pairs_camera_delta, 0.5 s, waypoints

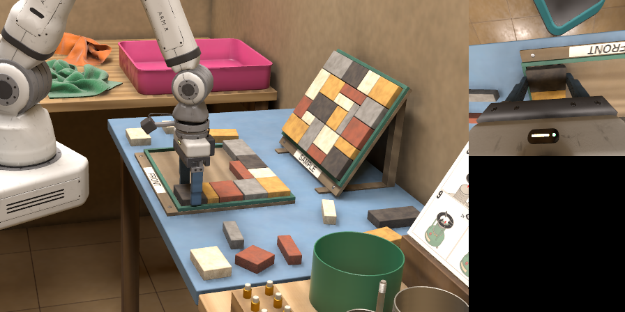R -90 69 1520, -5 93 37, -31 -36 88, 76. Camera 661, 5 -93 -37

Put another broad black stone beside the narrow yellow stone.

position x=+0 y=+2 z=+0 rotation rx=+0.0 ry=-0.4 rz=-0.2 grip=+15
